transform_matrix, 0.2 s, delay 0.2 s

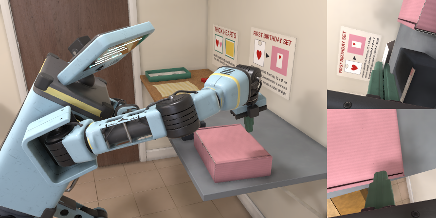R 686 -191 183, 20 17 -96, 98 -1 20, 0. L 521 136 126, 100 -2 -1, -1 -1 -100, 0. Base. Camera 170 -1101 672, 21 90 -37, 97 -24 -4
right matrix: -0.029 0.979 0.202 0.686 0.985 -0.007 0.173 -0.191 0.171 0.204 -0.964 0.183; gripper: 0.000
left matrix: -0.025 -0.006 1.000 0.521 -1.000 -0.007 -0.025 0.136 0.007 -1.000 -0.006 0.126; gripper: 0.000
base: 0.000 0.000 0.000

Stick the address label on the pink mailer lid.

left matrix: -0.048 -0.035 0.998 0.537 -0.999 -0.004 -0.048 0.082 0.006 -0.999 -0.034 0.131
